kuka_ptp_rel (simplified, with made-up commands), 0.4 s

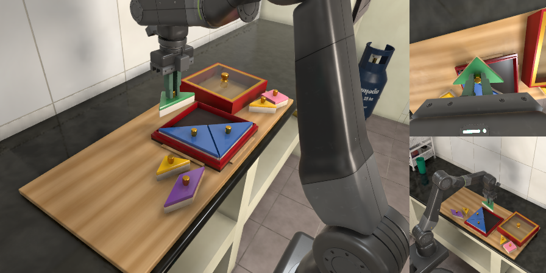R joints 10 37 66 0 77 -5, 598 -164 133, 0 0 -100, -10 -100 0, 15. Torso joints 494. Base. Camera 131 382 521, 43 -67 -60, -81 -58 6

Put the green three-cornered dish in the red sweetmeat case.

PTP_REL {A1 8.24, A2 1.46, A3 -0.07, A4 -0.11, A5 -1.38, A6 19.68}
GRIP(0.0)
